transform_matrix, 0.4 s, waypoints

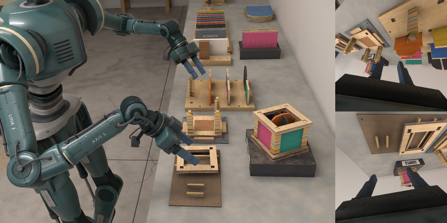R 553 -197 130, 63 28 -73, -40 92 0, 82. L 471 296 131, 61 -32 -72, 46 89 0, 36. Base. Camera 759 -1009 758, -27 82 -51, 96 27 -6
right matrix: -0.667 -0.400 0.628 0.553 -0.288 0.916 0.278 -0.197 -0.687 0.005 -0.727 0.130; gripper: 0.082
left matrix: -0.643 0.457 0.614 0.471 0.329 0.889 -0.318 0.296 -0.691 -0.002 -0.723 0.131; gripper: 0.036
base: 0.000 0.000 0.000

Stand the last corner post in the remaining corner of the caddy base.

right matrix: -0.667 -0.400 0.629 0.553 -0.288 0.917 0.277 -0.197 -0.687 0.004 -0.727 0.131
left matrix: -0.727 -0.033 0.686 0.420 -0.025 0.999 0.021 0.331 -0.686 -0.001 -0.727 0.121
